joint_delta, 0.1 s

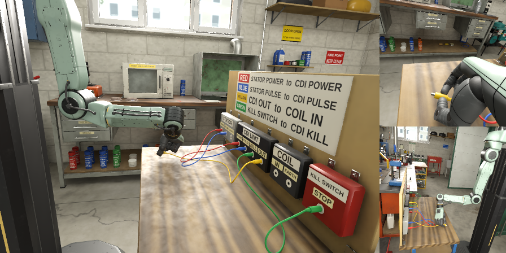R joints 14 -2 92 43 -96 -59, 411 79 25, -35 23 -91, 56 83 0, 0, tips 22 41 128, 25 67 130, 8 54 76, -13 51 68. Torso joints 757. Base. Camera 337 -809 395, 21 94 -26, 98 -20 4

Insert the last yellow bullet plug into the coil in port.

R567491540503531585499t501504499i501496498m500500500r500501499 B500500500
